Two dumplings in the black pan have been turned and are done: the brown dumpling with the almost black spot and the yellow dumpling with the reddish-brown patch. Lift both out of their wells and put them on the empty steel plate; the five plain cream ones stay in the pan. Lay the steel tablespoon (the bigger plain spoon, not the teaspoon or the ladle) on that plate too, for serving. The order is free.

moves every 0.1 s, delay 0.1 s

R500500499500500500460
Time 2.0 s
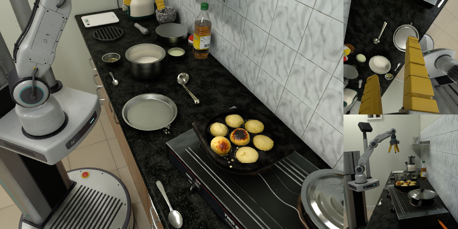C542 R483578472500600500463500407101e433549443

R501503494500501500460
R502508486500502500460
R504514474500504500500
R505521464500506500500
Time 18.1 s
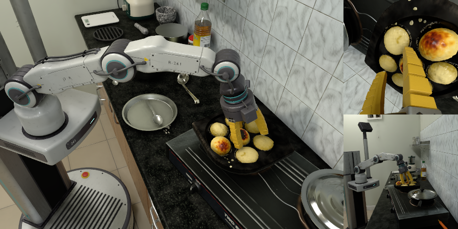C542 R558640387537592492409538518071e470589404

hold
hold
hold
hold
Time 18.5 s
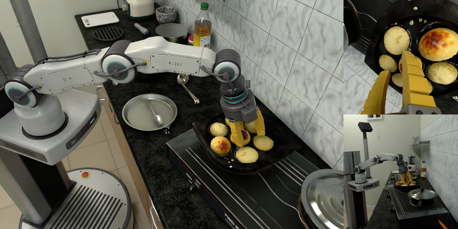C542 R558641387537593492409538518047e470589404

hold
hold
R499498499
R497493500
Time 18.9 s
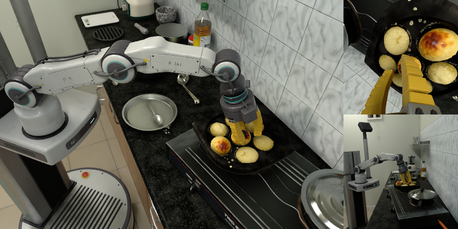C542 R558640387537593492409538518035e470589404

R494487500500500500507
R490478501
R487470502
R487471502
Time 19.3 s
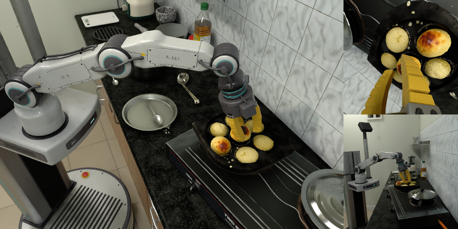C542 R555633387537592492409538518035e466581405

R489477501
R493485500
R496492500
hold
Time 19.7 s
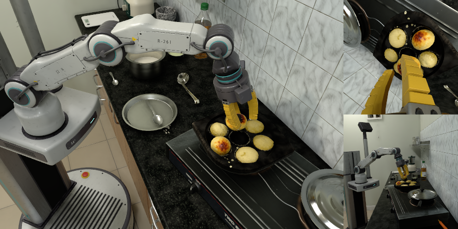C542 R551624388537593492409538518035e463576406

R499499499
hold
hold
R493500505500499501500
R485499513501498502500
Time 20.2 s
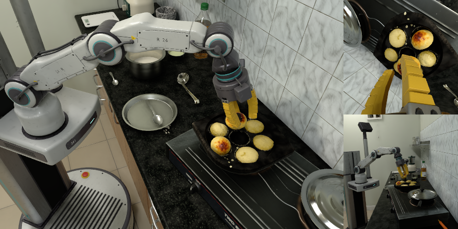C542 R551624388537593493409538517035e463574406

R475497522501498503500
R467498529501497504500
R461498534501496505500
R459499537501495506500
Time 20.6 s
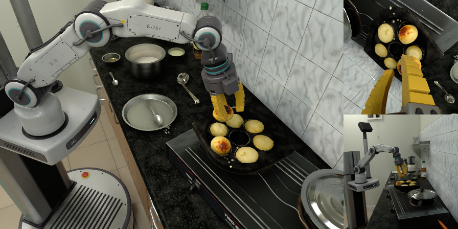C542 R539624399533594495407533514035e452560412

R459501537501495507500
R460503537502496507500
R460506537501496506500
R460509537501496506500
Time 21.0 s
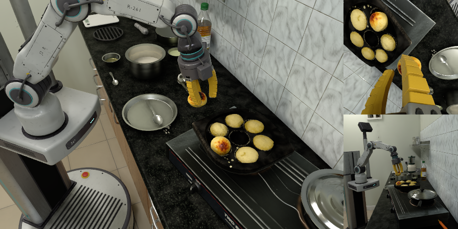C542 R522625416525597499404525508035e440550419

R461513537501496507500
R462517536501496507500
R464521534501496506500
R465524533500496505500
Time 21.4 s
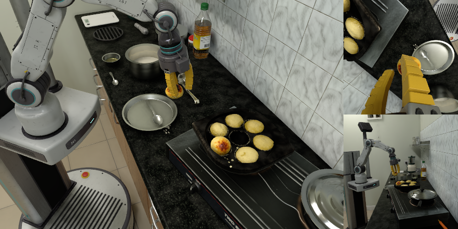C542 R507630430517598501402517503035e434546423

R466528531500496505500
R467531530500496505500
R469533529500497505500
R470535528499497504500
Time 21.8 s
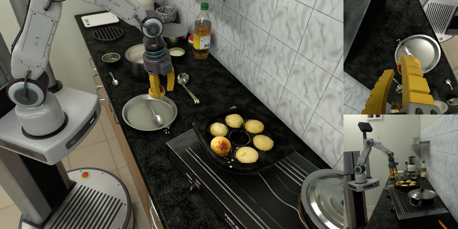C542 R490644445509600502401509496035e432546431

R470535527499497504500
R471533526499497504500
R475529522499497503500
R480524518499498503500
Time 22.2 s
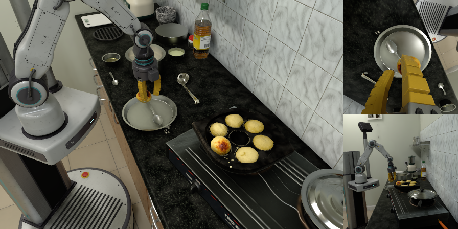C542 R478659457503600501400503492035e435550439

R486516512
R491510507500499501500
R496505503
R499502500
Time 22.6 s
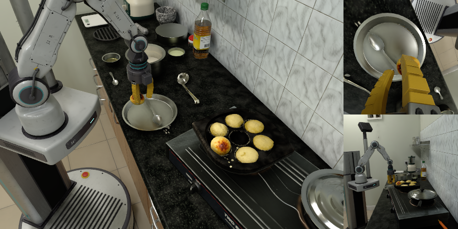C542 R472666462500600500401500490035e437552443

hold
R499499499
hold
hold
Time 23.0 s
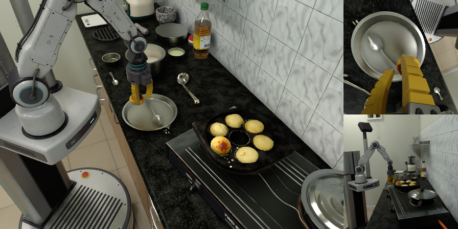C542 R472666463500600500401500490035e437552443

hold
R501508499
R502517499
R502521499
R501520499
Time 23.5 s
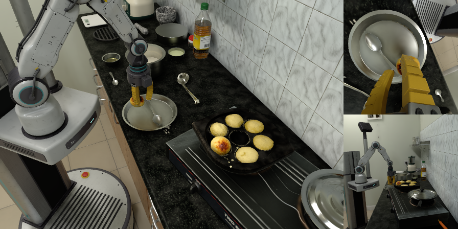C542 R472670463500600500401500490035e439554445

R500515499
R500508499500500500530
hold
R500500499
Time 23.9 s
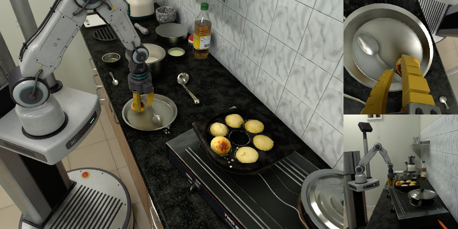C542 R472677463500600500401500490035e443558447

hold
hold
hold
hold
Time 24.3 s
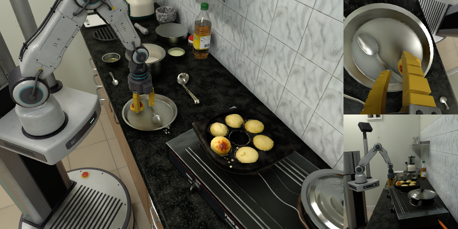C542 R472677463500600500401500490060e443558447

hold
hold
hold
R500491499
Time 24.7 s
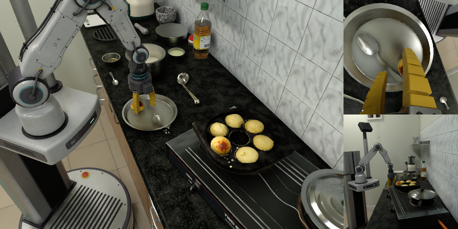C542 R472677463500600500401500490066e443558447

R501481498
R506470491501500499500
R513464483501500499504
R519462476501500499500
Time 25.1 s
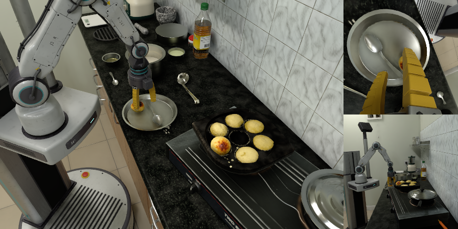C542 R474667460501600500401501490066e437551441

R522463472501499498500
R523463470501499498500
R524464470500499498500
R524464470500500498500
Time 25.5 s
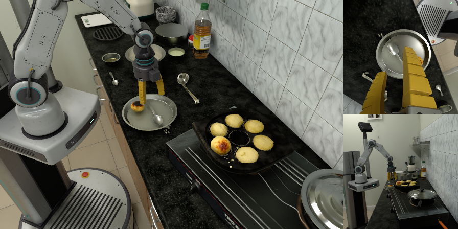C542 R484650448504600501401505488071e432546431

R524464470500500497500
R525466468500499497500
R526469466500499497500
R528474464499499497500
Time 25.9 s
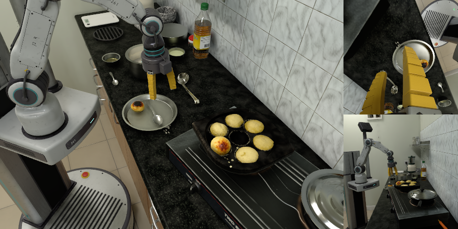C542 R495635435509600501401509487071e430544425

R529477462499499497500
R531481461499500497500
R532485459499500497500
R532490458499499496500
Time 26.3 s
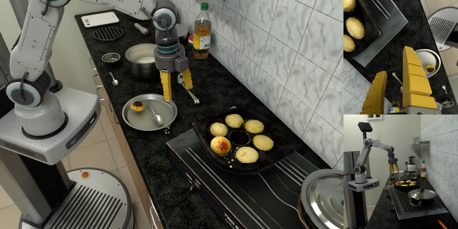C542 R508625419513599500402513487071e437548419

R532493458498499496500
R532496457498499496500
R533500457498500496500
R532502458498500496500
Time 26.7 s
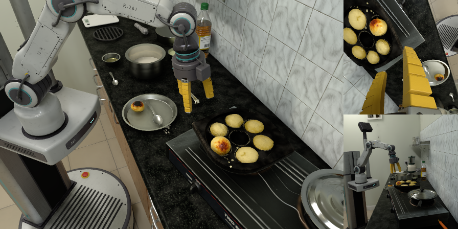C542 R522622401518598497403517485071e447556411

R531501459498499497500
R527501464498499497500
R521501472498500497500
R514500481
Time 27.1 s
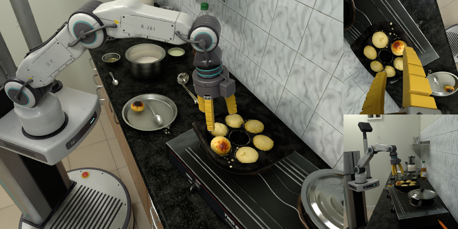C542 R535623385521598495403520483071e458569403

R508499487499500498500
R504500493
R501499497
R500499498
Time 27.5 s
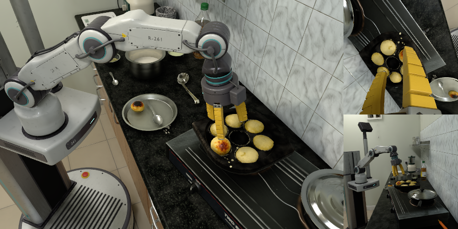C542 R538623381523597494404522483071e460572402

hold
hold
hold
R501507500500499500500
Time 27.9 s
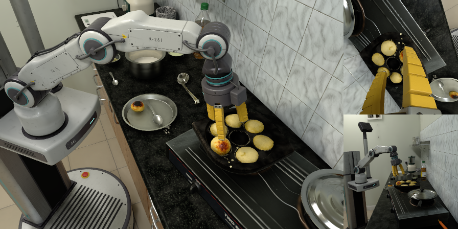C542 R538623380523597494404522483071e460573401

R503517499
R505527499500499500500
R507531498500499500500
R506528498
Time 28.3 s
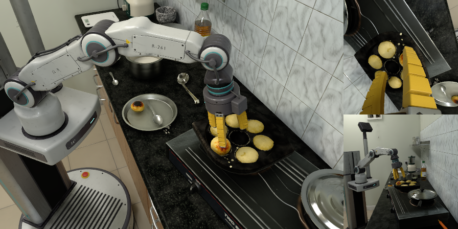C542 R541634380523597494404522482071e462576401

R505521498
R502512499
R501506499
hold
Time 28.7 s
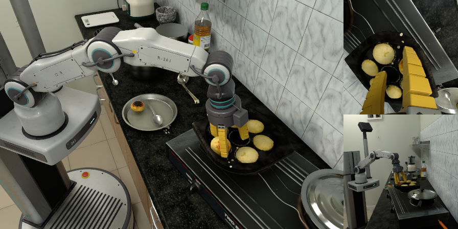C542 R542640380523597494404522482071e464578401

hold
R499499500500500500461
hold
hold
R499500499
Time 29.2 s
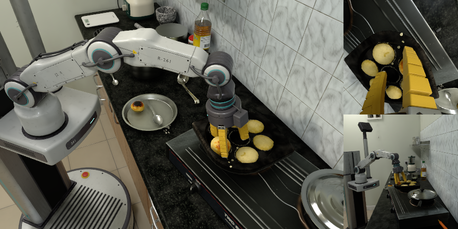C542 R542640380523597494404522482070e464579401

hold
hold
hold
hold
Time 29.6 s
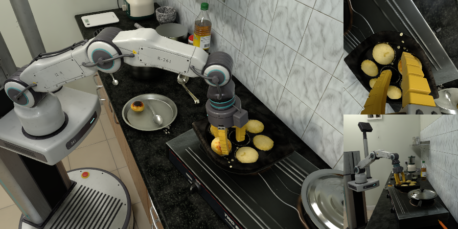C542 R542640380523597494404522482040e464579401

hold
hold
R500499499
R498494500
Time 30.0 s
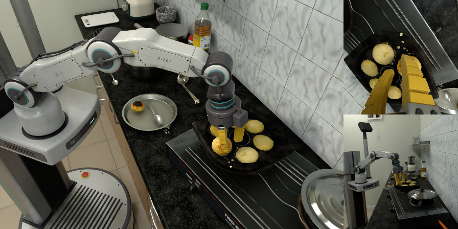C542 R542640380523597494404522482035e464579401

R496487500
R494476501
R492469501
R492471501
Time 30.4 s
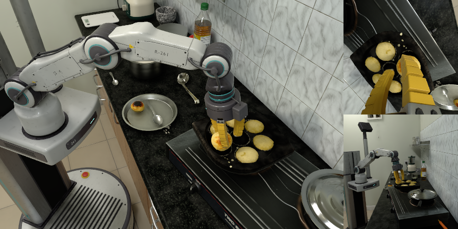C542 R540631380523597494404522482035e461575401

R493477501
R496486500
R498492500
hold
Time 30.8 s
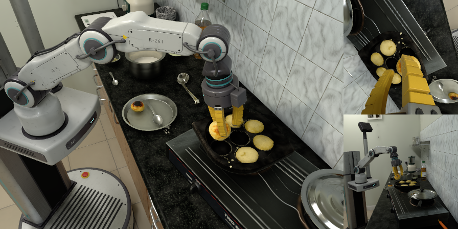C542 R538624381523597494404522482035e460573402

hold
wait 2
R493499505500498500500
R486499513500496501500
R478498523500494503500
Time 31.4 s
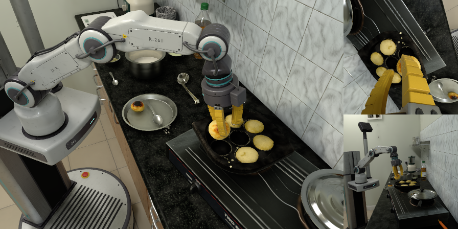C542 R537624383523597494404521480035e457568403

R471498530500491504500
R466499535500489504500
R464500538500489504500
R464503539500489504500
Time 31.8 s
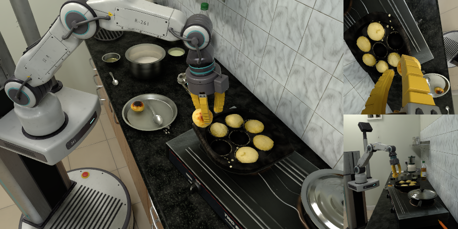C542 R524624397518598497407516466035e446555411

R464507538500489505500
R465512538500489505500
R466516537500490504500
R467520535500490504500
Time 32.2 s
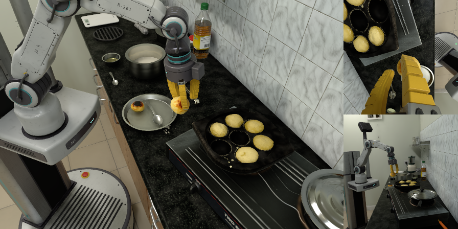C542 R509628414513599499413511451035e436547418

R468524534500490504500
R470528533500491504500
R472530531500491504500
R473533529500491504500
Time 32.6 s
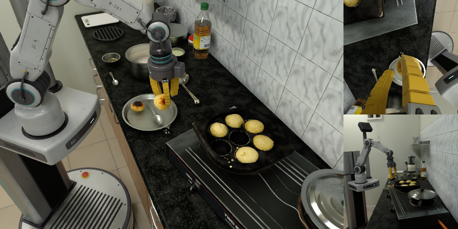C542 R495639429508600501421506439035e433546424

R474536527500492503500
R475537526500493503500
R477535525500493503500
R480530521500493502500
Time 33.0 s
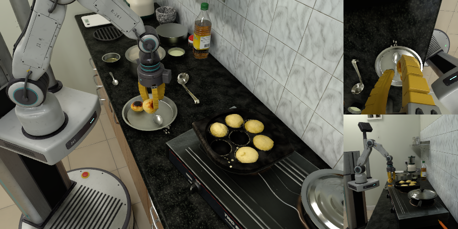C542 R485653440503600501428503431035e435547429

R484524516500495502500
R489516510500497501500
R493510506500498500500
R496505503
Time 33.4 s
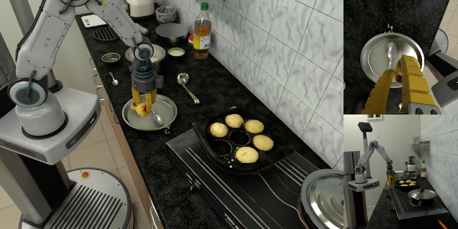C542 R478665448501600500434500425035e439551435

R499502501
hold
hold
hold
R501508499
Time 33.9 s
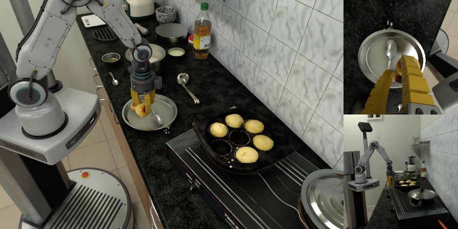C542 R477666449501600500434500425035e439551436

R503517499
R503521498
R501520498
R499514499
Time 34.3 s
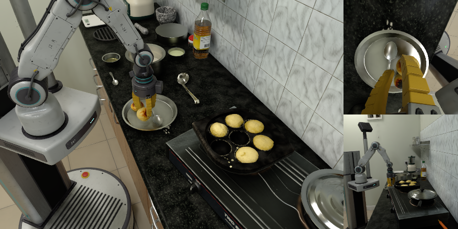C542 R478673448500600500434500425035e445556437

R499508500500500500530
R500503499
hold
hold
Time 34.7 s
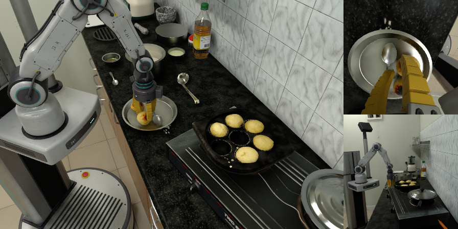C542 R478676448500600500434500425035e447557438

hold
hold
hold
hold
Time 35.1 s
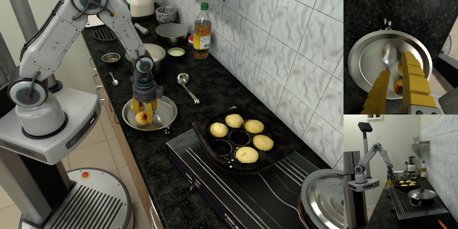C542 R478676448500600500434500425063e447557438

hold
hold
R500490500
R499478499
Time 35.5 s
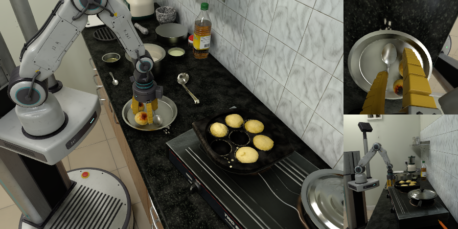C542 R478676448500600500434500425066e446557437

R495465497
R490455495500500500511
R483451494
R478453492
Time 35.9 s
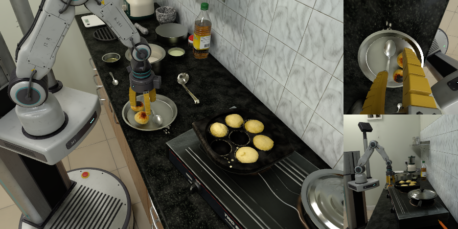C542 R475659447501600500434501425066e431546433

R479460492
R484468493
R490481495
R495491497
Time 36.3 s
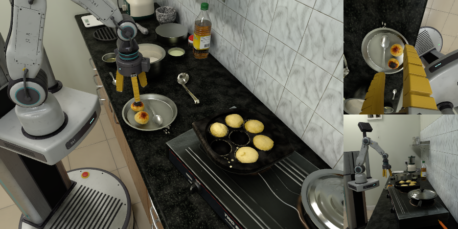C542 R467643445501600500434501425078e417539428

R499496499
R500499499
hold
hold
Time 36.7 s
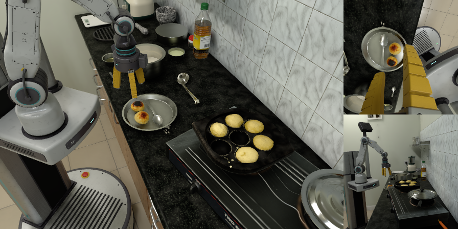C542 R466641445501600500434500425078e416539428

hold
hold
hold
hold
